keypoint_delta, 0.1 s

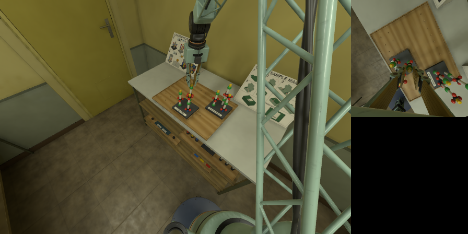R 111 542 696, 0 100 0, 99 0 17, 26. Base. Camera 784, 0 80 60, 100 0 0

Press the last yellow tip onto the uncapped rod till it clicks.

R500490500 B500500500
